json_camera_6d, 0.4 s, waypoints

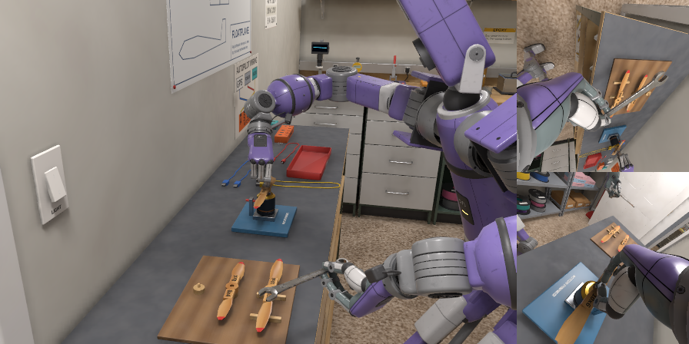R 18 37 1267, -1 94 34, 1 34 -94, 2, tips 19 34 106, 20 57 108, 6 45 63, -10 42 57. L 119 167 800, -53 -30 79, 1 -94 -35, 0, tips 16 -40 124, 24 -54 125, 6 -53 124, -10 -38 58. Base. Camera 583, 1 -94 -35
{"right": {"position": [0.018, 0.037, 1.267], "rotation": [1.000, 0.004, 0.012, 0.010, 0.341, -0.940], "gripper": 0.002, "thumb": [0.019, 0.034, 0.106], "index": [0.020, 0.057, 0.108], "middle": [0.006, 0.045, 0.063], "ring": [-0.010, 0.042, 0.057]}, "left": {"position": [0.119, 0.167, 0.800], "rotation": [-0.845, 0.176, -0.505, 0.012, -0.937, -0.348], "gripper": 0.000, "thumb": [0.016, -0.040, 0.124], "index": [0.024, -0.054, 0.125], "middle": [0.006, -0.053, 0.124], "ring": [-0.010, -0.038, 0.058]}, "base": [0.000, 0.000, 0.000]}

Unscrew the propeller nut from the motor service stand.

{"right": {"position": [0.018, 0.036, 1.267], "rotation": [1.000, 0.005, 0.013, 0.011, 0.340, -0.940], "gripper": 0.000, "thumb": [0.018, 0.040, 0.103], "index": [0.021, 0.049, 0.104], "middle": [0.006, 0.045, 0.063], "ring": [-0.010, 0.042, 0.056]}, "left": {"position": [0.119, 0.166, 0.800], "rotation": [-0.845, 0.175, -0.505, 0.013, -0.938, -0.347], "gripper": 0.000, "thumb": [0.018, -0.064, 0.113], "index": [0.021, -0.042, 0.120], "middle": [0.005, -0.042, 0.118], "ring": [-0.010, -0.038, 0.058]}, "base": [0.000, 0.000, 0.000]}
